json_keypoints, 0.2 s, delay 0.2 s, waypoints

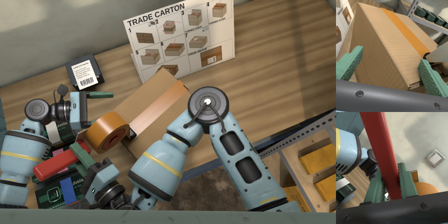R 379 92 363, 93 36 1, 21 -56 80, 22. L 522 -11 212, -22 -95 -22, -97 18 18, 93. Base. Camera 181 -77 967, 32 -12 -94, -38 -93 -1
{"right": {"points": [266.9, 48.7, 362.0, 374.3, 104.0, 346.2, 383.2, 80.3, 379.6]}, "left": {"points": [548.5, 103.5, 238.1, 467.6, -0.3, 221.9, 576.3, -20.7, 201.1]}, "base": [0.0, 0.0, 0.000]}

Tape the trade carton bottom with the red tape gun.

{"right": {"points": [243.9, 110.3, 347.0, 353.5, 159.6, 339.0, 357.6, 149.1, 355.6]}, "left": {"points": [547.2, 102.7, 229.7, 467.7, -0.7, 206.8, 576.6, -20.1, 189.7]}, "base": [0.0, -0.2, 0.000]}
